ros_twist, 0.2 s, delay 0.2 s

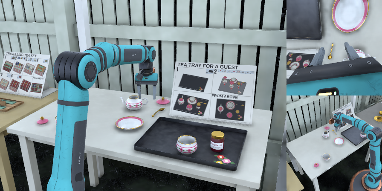R 701 318 132, 0 0 -100, -67 74 0, 65. Camera -222 -854 720, 57 74 -36, 78 -62 -4

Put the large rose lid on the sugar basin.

twist: {linear: {x: 0.207, y: 0.111, z: 0.002}, angular: {x: 0.01, y: -0.02, z: -0.23}}
gripper: {position: 0.055}
